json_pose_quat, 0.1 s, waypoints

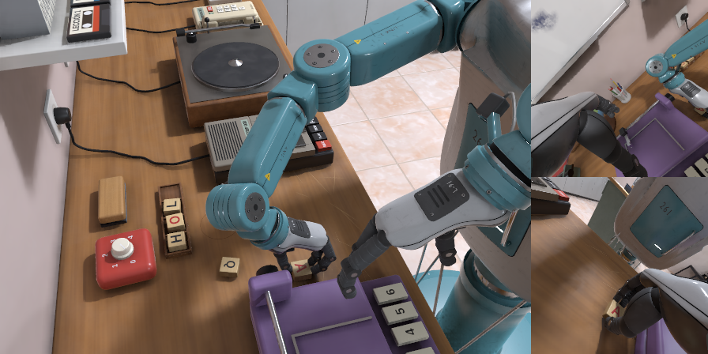R 479 4 20, 0 0 -100, -100 3 0, 28, tips 15 25 124, 21 67 125, 4 68 125. L 439 200 276, 0 0 -100, -100 0 0, 96, tips 15 12 123, 21 -106 124, 4 -106 125. Camera 642 449 704, -16 -69 -70, -97 24 -1
{"right": {"position": [0.479, 0.004, 0.020], "rotation": [0.000, 0.697, -0.717, 0.002], "gripper": 0.028, "thumb": [0.015, 0.025, 0.124], "index": [0.021, 0.067, 0.125], "middle": [0.004, 0.068, 0.125]}, "left": {"position": [0.439, 0.200, 0.276], "rotation": [0.000, 0.708, -0.707, 0.000], "gripper": 0.096, "thumb": [0.015, 0.012, 0.123], "index": [0.021, -0.106, 0.124], "middle": [0.004, -0.106, 0.125]}}

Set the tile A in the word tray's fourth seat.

{"right": {"position": [0.479, 0.004, 0.033], "rotation": [-0.001, 0.697, -0.717, -0.001], "gripper": 0.013, "thumb": [0.016, 0.035, 0.122], "index": [0.021, 0.061, 0.124], "middle": [0.004, 0.064, 0.124]}, "left": {"position": [0.439, 0.199, 0.276]}}
